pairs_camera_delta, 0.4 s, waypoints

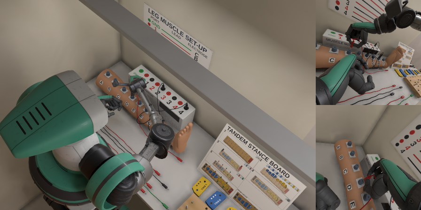R -128 -72 1806, -13 53 84, 2 -84 54, 1, tips 18 34 107, 19 55 109, 6 45 63, -10 43 56, -22 41 51. L -198 41 1726, 61 79 0, -71 55 -44, 11, tips 18 -28 107, 18 -66 108, 7 -43 74, -10 -40 66, -21 -39 59. Base. Camera 2420, 6 -58 -81

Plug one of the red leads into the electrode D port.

R: position x=-1 y=+4 z=+9 rotation rx=+0.6 ry=-1.7 rz=+1.2 grip=-1 thumb thumb_x=+3 thumb_y=+25 thumb_z=-17 index index_x=+6 index_y=-25 index_z=-20 middle middle_x=+0 middle_y=+0 middle_z=+0 ring ring_x=+0 ring_y=+0 ring_z=+0 little little_x=+0 little_y=+0 little_z=+0 | L: position x=+0 y=+0 z=+0 grip=+1 thumb thumb_x=+0 thumb_y=+0 thumb_z=+0 index index_x=+0 index_y=+0 index_z=+0 middle middle_x=+0 middle_y=+0 middle_z=-1 ring ring_x=+0 ring_y=-1 ring_z=-1 little little_x=+0 little_y=+0 little_z=-1 | base forward=+0 left=+0 turn_left=+0.0
